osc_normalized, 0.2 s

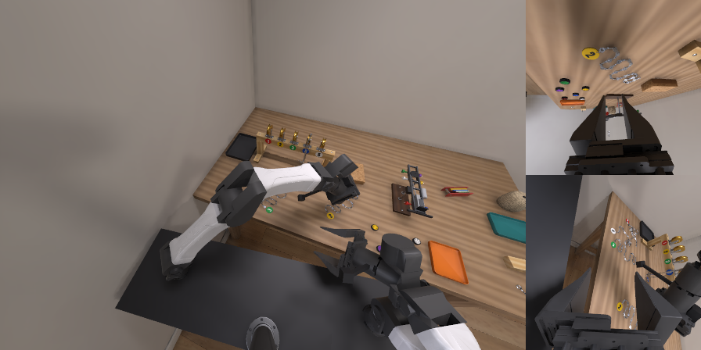R 210 -119 960, 47 70 -54, 80 -7 60, 75. L 413 -199 886, 25 -67 -70, 95 32 3, 28. Camera 26 16 1497, 58 13 -81, 22 -98 0

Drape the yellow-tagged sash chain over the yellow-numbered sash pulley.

[0.000, 0.000, 0.000, 0.000, 0.000, 0.000, -1.00, 0.050, -0.054, -0.133, -0.013, -0.006, -0.167, 0.25]
